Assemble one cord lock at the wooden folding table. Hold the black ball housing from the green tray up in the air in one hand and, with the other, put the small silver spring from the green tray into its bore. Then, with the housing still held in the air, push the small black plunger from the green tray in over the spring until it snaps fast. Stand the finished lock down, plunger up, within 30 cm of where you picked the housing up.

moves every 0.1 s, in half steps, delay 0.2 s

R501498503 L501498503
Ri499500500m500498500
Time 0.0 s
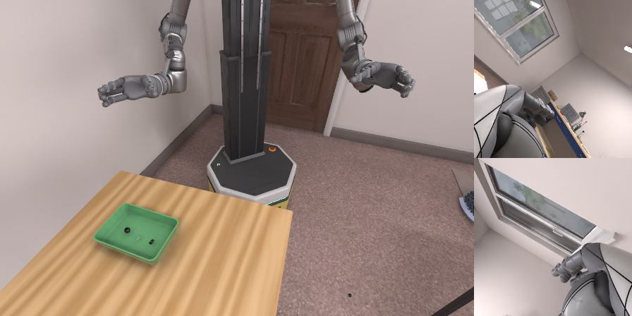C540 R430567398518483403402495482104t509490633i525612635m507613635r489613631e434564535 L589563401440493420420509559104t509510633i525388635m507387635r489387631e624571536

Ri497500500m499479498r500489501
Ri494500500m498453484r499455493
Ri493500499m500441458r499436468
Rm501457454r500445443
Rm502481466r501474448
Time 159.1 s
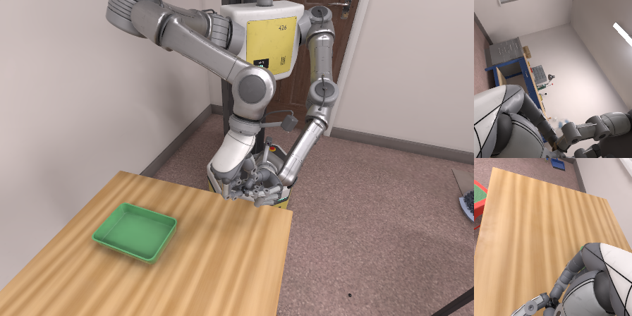C540 R500605348526596512424528442002t518538622i519565623m507547579r489544570e441522413 L502605347427462443438501579000t517461634i518439635m507451568r489453560e575601455

Rt500506498m500500497r500500497 Lt501465483
Rt500506498m500500497r500500497 Lt501465483
Rt500506498m500500497r500500497 Lt500475490i503525488
Rt500506498m500500497r500501497 Lt500492498i501508498
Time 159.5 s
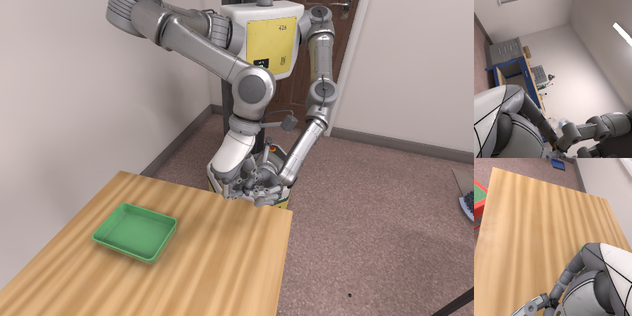C540 R500605348526596512424528442002t518537622i519564624m507547575r489544566e441522413 L502605347427462443438501579000t517461634i518439635m507451568r489453560e575601455

Lt500501500i499500500
Rt500506498m500500497r500501497 Li499499500
Lt500501499
Rt500506498m500501497r500501498 Li500500499
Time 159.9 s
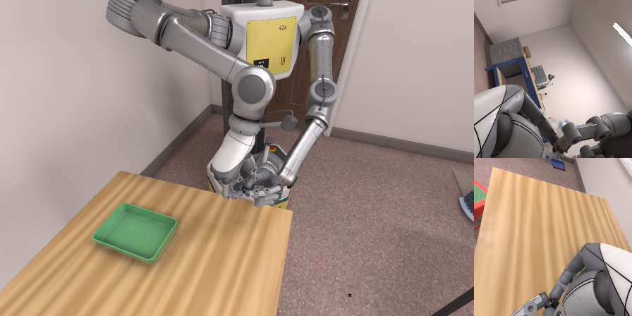C540 R500605348526596512424528441002t518537622i519564624m507547571r489545563e441522413 L502605348427462443438501579003t516463634i518437636m507451568r489453560e575601455

Lt500503499i500498499
Rt500507498r500501499 Lt499507500i499493499m500501504r500502503
Rt500507498m500501499 Lt499507501i498492500m500500505r500501505
Rt500507498 Lt499504501i498495501m500500506r500501506
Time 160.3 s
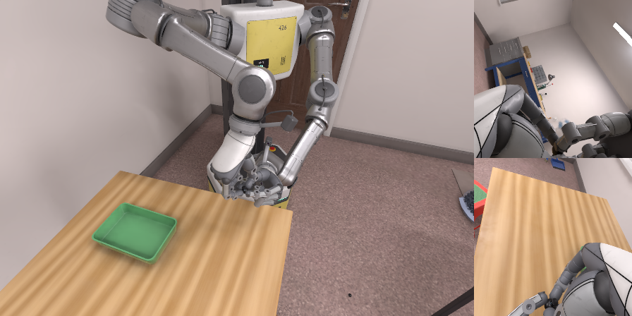C540 R500605348526596512424528442002t518537622i519564624m507548568r489546561e441522413 L502605347427462443438501579006t516465633i518435635m507451568r489453560e575601455

Rt500507498 Li499499501m499500507r500501506
R499496502t500507498 L503498504t500499500m499500504r500501505
R499494502t500507498 L504500505i500501500r500502504
R497488501t500507497 L507504508m500500502r500501503
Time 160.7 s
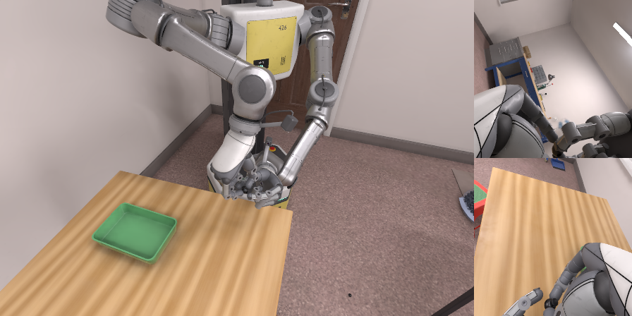C540 R500605348526596512424528441003t518538622i519564624m507549568r489546560e441522413 L502605347427462443438501579014t515470634i517428636m507452576r489455568e575601455

R496486500t500507497 L510508512t500501500i499500500
R489490499497496501500t500507497 L518506518m500500502
R479496501495492504500t500506498e493496505 L526500529i500499500m500500502
R467506503493486510500t500506498 L540494545e575508503
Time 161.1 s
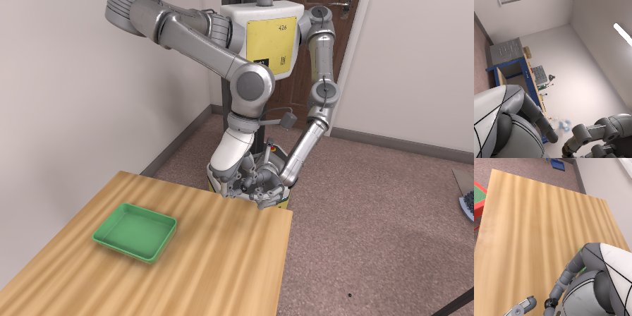C540 R499603347526596512424528441002t518538622i519564624m507549568r489546560e440522413 L503607349427462443438501579013t515470634i516429636m507452578r489456571e577602455

R459514506488480514500t500506498 L552488561t500501500e596510507
R451524508487476516500t500507498 L560484571m500501501e604512516
R446528508485474517500t500507498 L563482575
R444532507485474517500t500507498 L564480576
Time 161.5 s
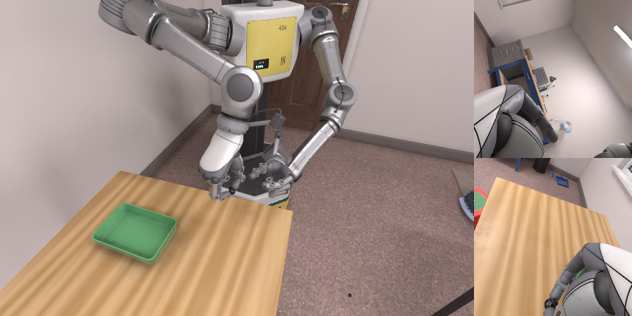C540 R491606347517598508430518431003t518538622i519564624m507549568r489546560e436521416 L512606359427463443438501579015t515471634i517428636m507452579r489456571e593604456

R452536507488476514500t500507498 L564482576t500501500i500499500
R463546506490482511500t500507498i501494498 L564482576
R478558504494488508500t500507498 L565482574
R489568503t500507498 L562482572e576494535
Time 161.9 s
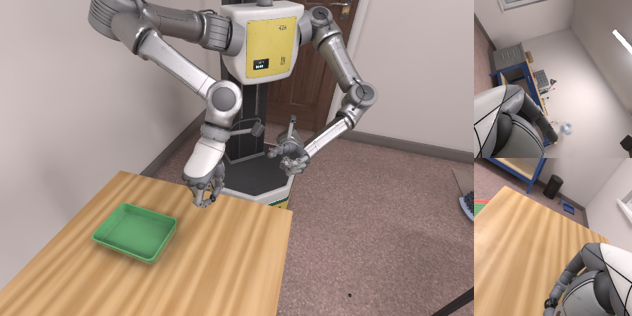C540 R480613348505600501443504418003t518538622i519564624m507549568r489546560e427525419 L526603375427463443438501578015t515472634i517427636m507453580r489456571e614607463

R498574504t499506497i501493497 L555484564
R501574503t499506497e515536479 L537488546
R499570502498500499500t499506497e517534480 L522492527
R499556502t499506498e515528483 L509494514
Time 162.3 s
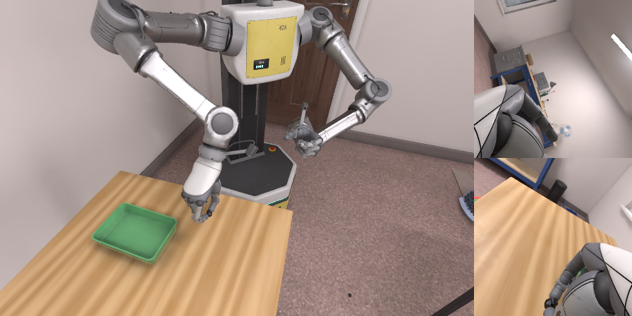C540 R478629348502600499446501416002t518538622i519564624m507549568r489546560e427532417 L538599389427463443438501579016t515472634i517427636m507453580r489456571e631606471

R501540503t499507498
R503524504t499507498 L501498503
R502512501t499507498
R499506502t499507498
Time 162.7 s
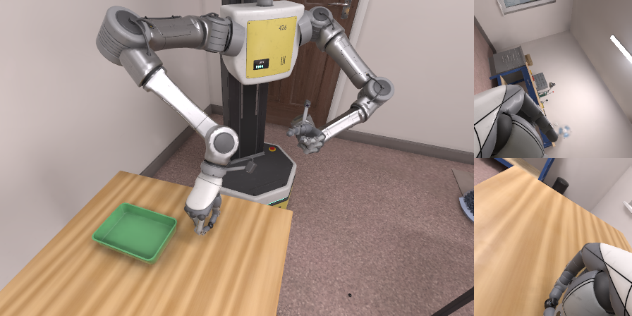C540 R478640348503600499446501416003t518537622i519564624m507549568r489546560e430538414 L539599391427463443438501579016t515472634i517427636m507453580r489456571e634606473

Rt499507498
R501498503t499507498
Rt499507498
Rt499507498
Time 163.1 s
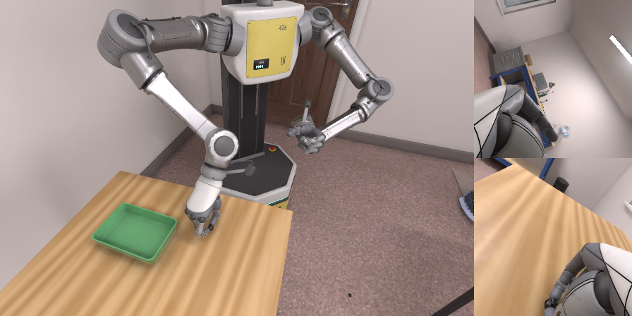C540 R478642348503600499446500416003t518538622i519564624m507549568r489546560e430540413 L540599391427462443438501579016t515472634i517427636m507453580r489456571e634606473

Rt499507498
Rt499507497
R501500503t499507497
R502502501t499507497
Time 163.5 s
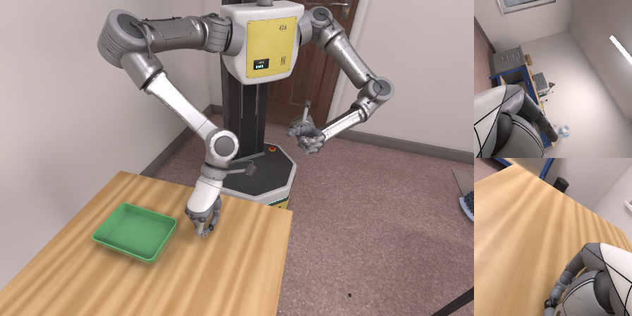C540 R478642348503600499446500416003t518538622i519564624m507549568r489546560e430540413 L540599391427462443438501579016t515472634i517427636m507453580r489456571e634606473

R502502501t499507498
R501502503t499506498
Rt499506498
R501500503t499507498
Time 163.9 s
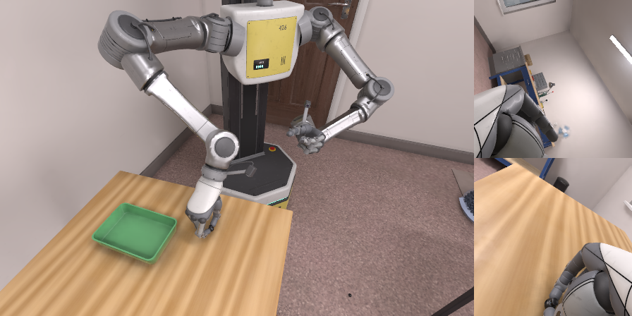C540 R478643348503600499446500416002t518538622i519564624m507549568r489546560e430540413 L540599391427462443438501579016t515472634i517427636m507453580r489456571e634606473

Rt499507498
Rt499507498
Rt499507498
Rt499507498
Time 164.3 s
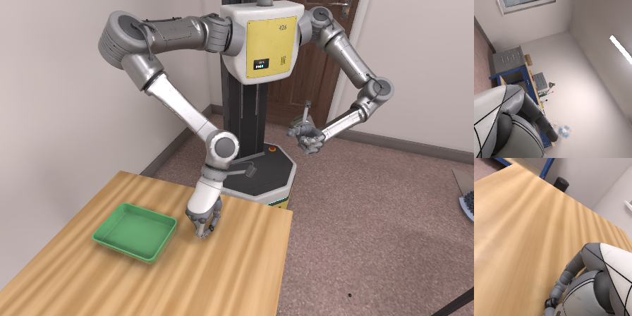C540 R478643348503600499446500416002t518538622i519564624m507549568r489546560e430540413 L540599391427462443438501579016t515472634i517427636m507453580r489456571e634606473

Rt499507498
Rt499507498
Rt499505498i501496498
Rt500501500i500499500
Rt500499500i500501500
hold
R499498502t500499500i500501500
Rt500499500i500501500
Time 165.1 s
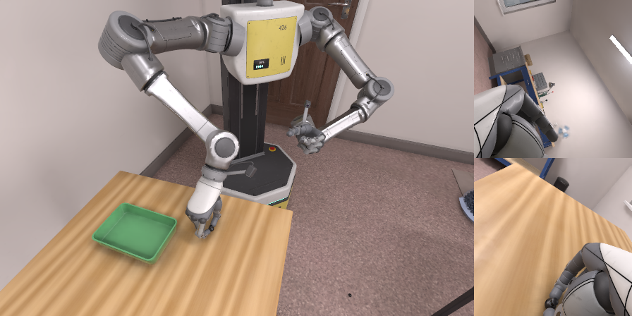C540 R478643348503600499446500416004t517536622i518565624m507549568r489546560e430541413 L540599391427462443438501579016t515472634i517427636m507453580r489456571e634606473

Rt499497500i499504500
R501498503t499496500i499505500
Ri499505500
Rt500499500
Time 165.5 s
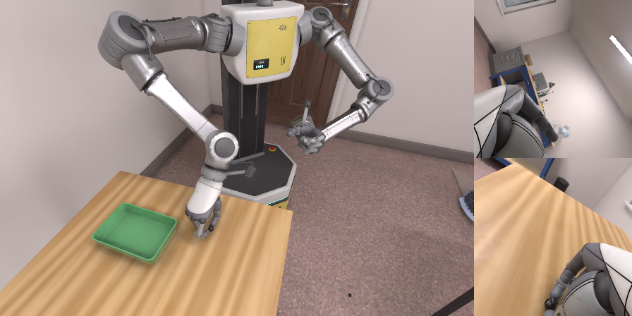C540 R478643348503600499446500416008t517534622i518567623m507549568r489546560e430541413 L539599391427462443438501579016t515472634i517427636m507453580r489456571e634606473

hold
R501494503
R501490503
R502482501m500499503r500499503
R501476503t500499500i500499500m500498507r500499506
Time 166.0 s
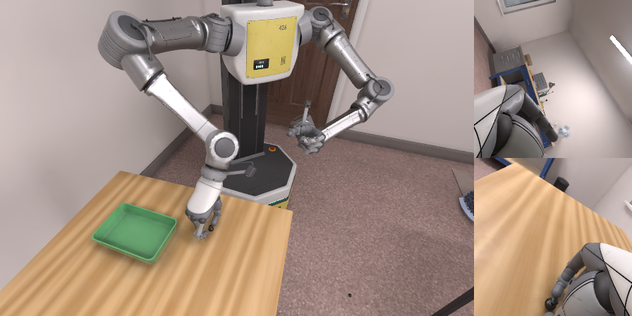C540 R478643348503600499446500416011t517532622i518571623m507549568r489546560e430540413 L540599391427462443438501579016t515472634i517427636m507453580r489456571e634606473

R500468504498500499500m500498508r500499507
R500460509496500500500t500498500i500501500m500499508r500499506
R500454518489500499500i500501500m500500506r500499505
R501448528482500500500t500498500i500502500m500501504r500499504e479482519
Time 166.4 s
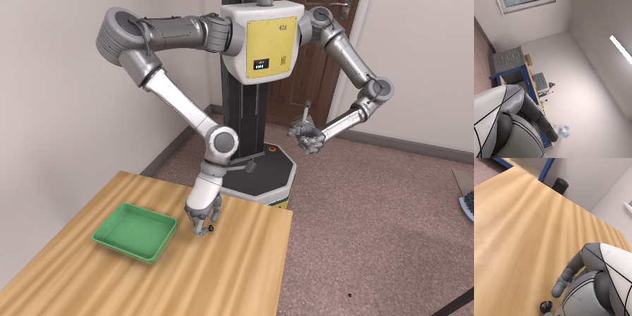C540 R478638348503600498446500416011t517532622i518570624m507547574r489545565e429538414 L540599391427462443438501579016t515472634i517427636m507453580r489456571e634606473

R499442540475500501500t500497500i500502500e475482523
R499438549470500501500
R499436554469500500500t499495500i499504500
R500438552469500500500t500498500i500502500 L501498503
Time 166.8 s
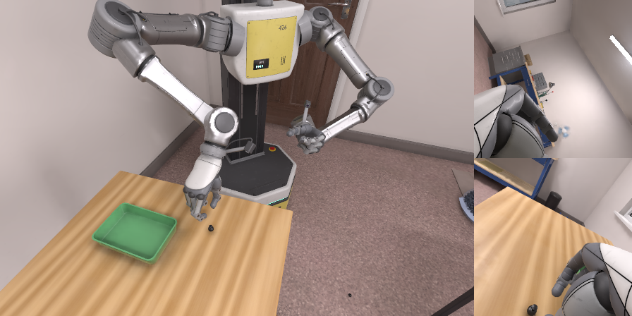C540 R478628353503599486446490417014t516530622i518573624m507547580r489544571e423534419 L540599391427462443438501579016t515472634i517427636m507453580r489456571e634606473

R501446546471500499500t499496500i499504500
R501458537478500500500t500498500i500501500
R501472525485500499500t499497500i499503500
R501484516491500500500
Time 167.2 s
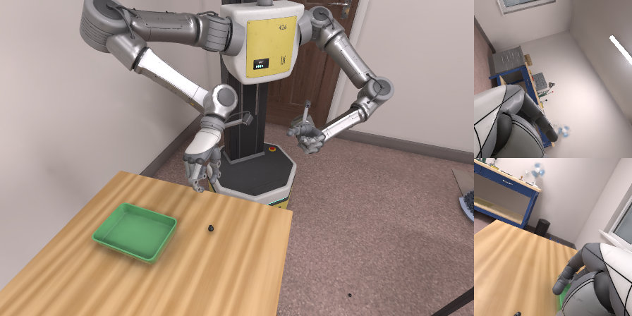C540 R477615362504593464446471421019t516526622i517576624m507547580r489544571e415533426 L540599391427462443439501579016t515472634i517427636m507453580r489456571e634606473

R500492509
hold
hold
hold
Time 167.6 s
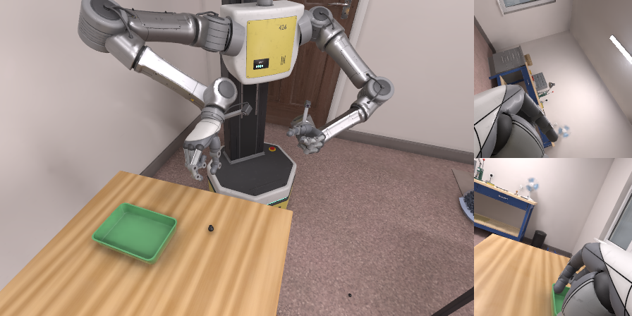C540 R477611366504590456446466423024t515523622i517579624m507547580r489544571e414534427 L540599391427462443438501579016t515472634i517427636m507453580r489456571e634606473

hold
hold
hold
hold
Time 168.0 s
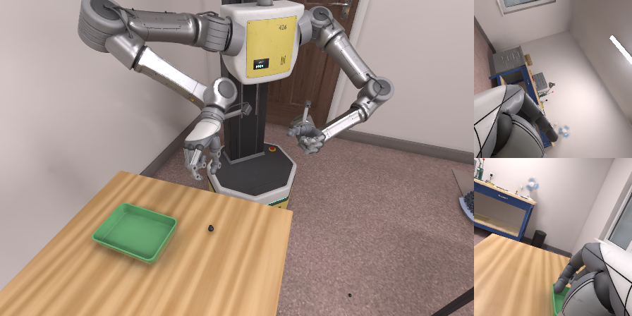C540 R477611366504590457446466423024t515523622i517579624m507547580r489544571e414534427 L540599391427462443438501579016t515472634i517427636m507453580r489456571e634606473

hold
hold
hold
hold
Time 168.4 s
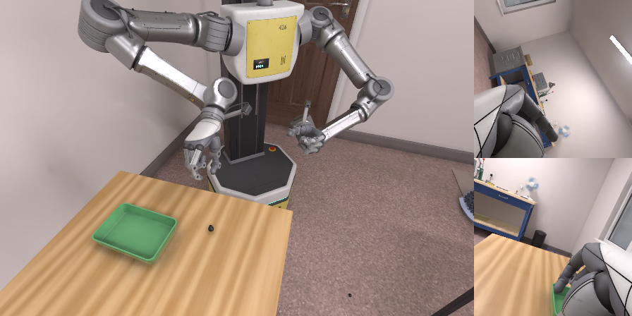C540 R477611366504590457446466423024t515523622i517579624m507547580r489544571e414534427 L540599391427462443438501579016t515472634i517427636m507453580r489456571e634606473

done
